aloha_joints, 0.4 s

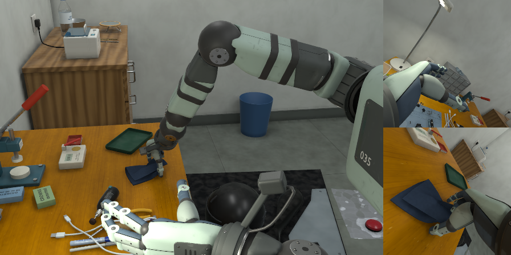R joints 112 6 -24 95 14 4 58, 488 -486 15, 2 -5 -100, 33 -94 5, 49, tips 12 -4 104, 12 81 105, 5 36 62, -9 34 56. L joints 138 47 13 128 -45 27 7, 523 111 334, 32 -95 3, -95 -32 4, 81, tips 13 10 103, 18 -89 104, 3 -89 105, -11 -90 102. Torso joints 654. Camera 527 520 628, -13 -89 -44, -99 14 0
[2.412, 0.816, 0.234, 2.242, -0.784, 0.477, 0.128, 1.00, 0.013, 0.010, 0.103, 0.018, -0.089, 0.104, 0.003, -0.089, 0.105, -0.011, -0.090, 0.102, 1.960, 0.107, -0.421, 1.662, 0.238, 0.064, 1.014, 0.61, 0.012, -0.004, 0.104, 0.012, 0.081, 0.105, 0.005, 0.036, 0.062, -0.009, 0.034, 0.056, 0.654]

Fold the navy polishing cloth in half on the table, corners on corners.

[2.412, 0.817, 0.234, 2.242, -0.784, 0.477, 0.128, 1.00, 0.013, 0.010, 0.103, 0.018, -0.089, 0.104, 0.003, -0.089, 0.105, -0.011, -0.090, 0.102, 1.965, 0.109, -0.424, 1.661, 0.235, 0.061, 1.010, 0.61, 0.013, -0.004, 0.104, 0.012, 0.080, 0.105, 0.005, 0.036, 0.063, -0.009, 0.034, 0.055, 0.654]
